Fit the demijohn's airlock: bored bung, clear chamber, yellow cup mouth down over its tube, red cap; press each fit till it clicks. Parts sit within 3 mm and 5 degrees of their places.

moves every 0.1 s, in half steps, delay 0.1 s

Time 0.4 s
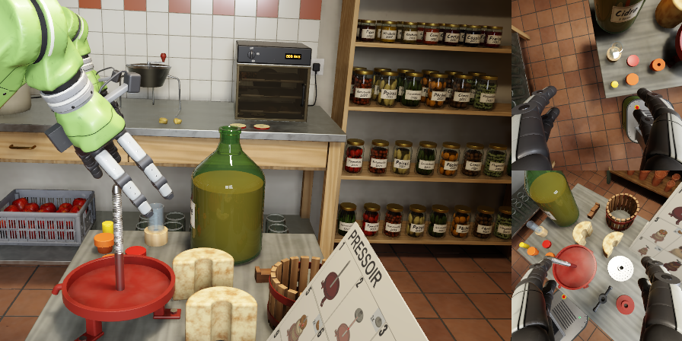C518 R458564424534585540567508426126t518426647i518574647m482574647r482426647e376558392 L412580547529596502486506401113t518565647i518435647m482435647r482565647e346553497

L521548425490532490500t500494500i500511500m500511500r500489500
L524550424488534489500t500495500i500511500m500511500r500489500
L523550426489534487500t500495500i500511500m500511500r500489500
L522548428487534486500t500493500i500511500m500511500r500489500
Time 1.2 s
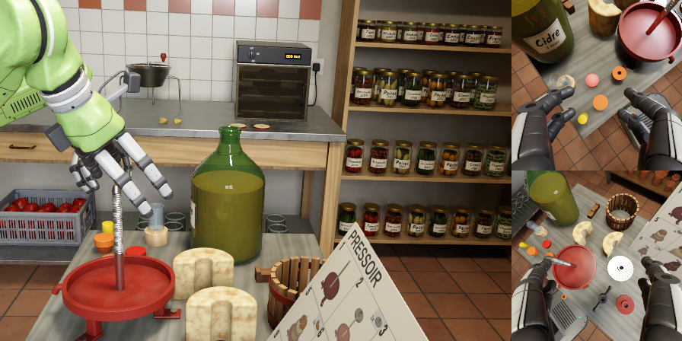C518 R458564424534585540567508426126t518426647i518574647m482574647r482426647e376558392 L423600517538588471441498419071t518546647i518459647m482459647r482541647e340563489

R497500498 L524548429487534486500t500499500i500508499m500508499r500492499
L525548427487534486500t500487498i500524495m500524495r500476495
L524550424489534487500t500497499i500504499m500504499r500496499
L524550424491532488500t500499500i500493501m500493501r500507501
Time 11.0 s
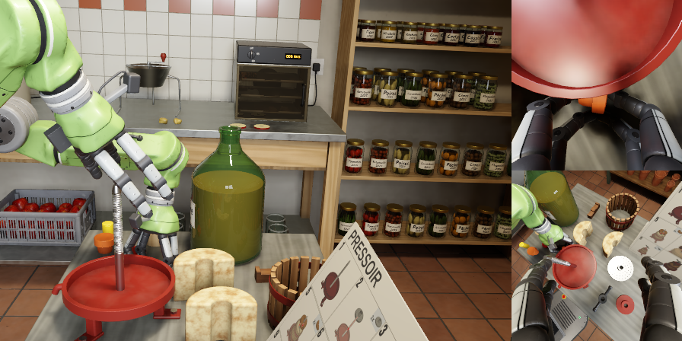C518 R458564424534585540567508426126t518426647i518574647m482574647r482426647e376558392 L452636484490597477408500539030t518519646i518473646m482493643r482507643e382562490

Lt500498500i500502500m500495502r500505502
Lt500499500i500501500m500495502r500505502
Li500501500
Lm500497501r500503501
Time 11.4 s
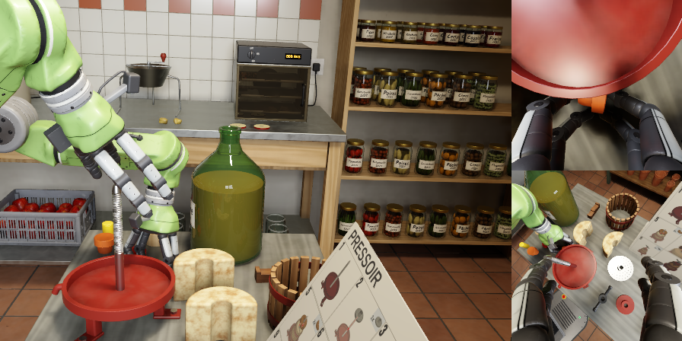C518 R458564424534585540567508426126t518426647i518574647m482574647r482426647e376558392 L452636484490597477408500539032t518520646i518472646m482488645r482512645e382562490

Lt500499500i500500501
hold
Lt500501500m500499500r500501500
Li500501499m500499500r500501500
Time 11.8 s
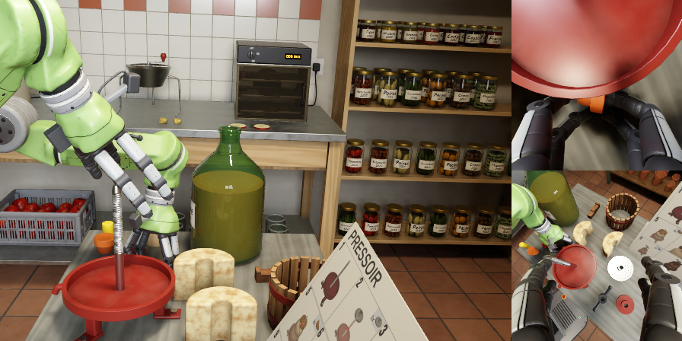C518 R458564424534585540567508426126t518426647i518574647m482574647r482426647e376558392 L452636484490597477408500539033t518520646i518471647m482486646r482514646e383562490

hold
Lm500499500
Lt500499500
Lr500501500
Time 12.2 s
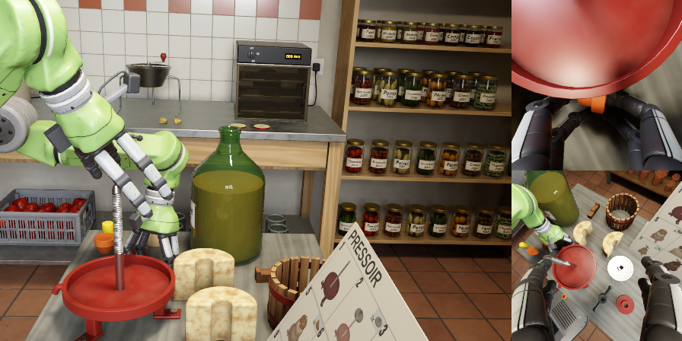C518 R458564424534585540567508426126t518426647i518574647m482574647r482426647e376558392 L452636484490597477408500539033t518521647i518471646m482484646r482516646e382562490

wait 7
L501494510501500498500
L504490521504500497500
L508488532509502496500
L509488542512504495500
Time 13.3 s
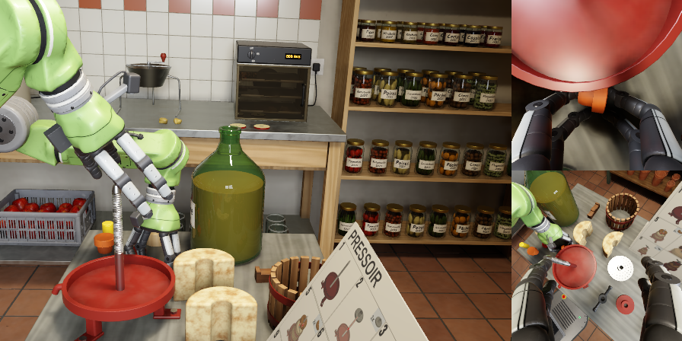C518 R458564424534585540567508426126t518426647i518574647m482574647r482426647e376558392 L453636486491597478408500539034t518521647i518471646m482484646r482516646e383561490

L509490542515504494500
L506494538515504494500t500501500i500507501m500494501r500505501
L507496533513504493500i500508501
L507500533510502494500t500501500i500509500
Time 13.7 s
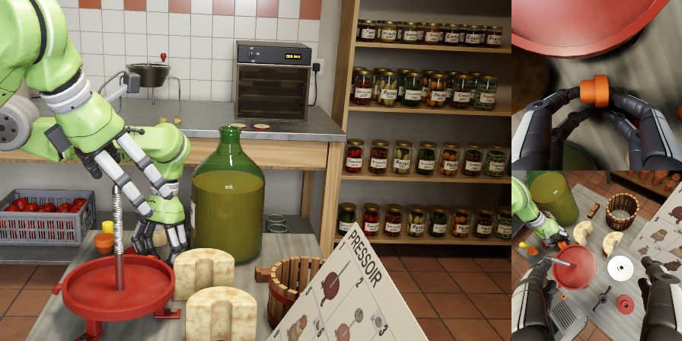C518 R458564424534585540567508426126t518426647i518574647m482574647r482426647e376558392 L455634494494599487409500541033t518521647i518472646m482483646r482517646e383561492

L504504523509502496500i500508499m500498500
L500508512t500502500i500504499m500497500r500504500
L500506504t500508500i500496500m500491500r500509500
Lt500515500i500488500m500486500r500514500
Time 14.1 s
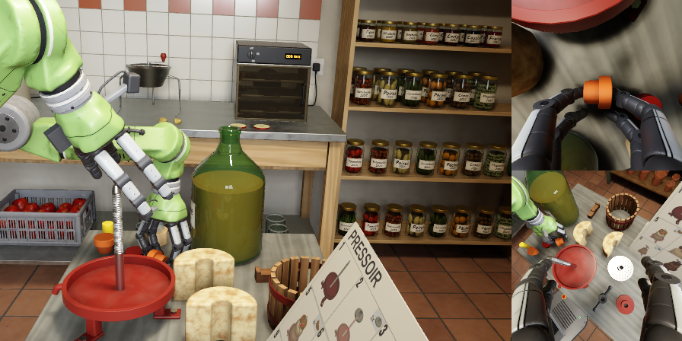C518 R458564424534585540567508426126t518426647i518574647m482574647r482426647e376558392 L457635500497600493410500543029t518523647i518478647m482478647r482521647e383561492

Lt500519499i500480499m500483500r500517500
Li500480499m500486500r500515500
Lt500506500i500489500
Li500496500
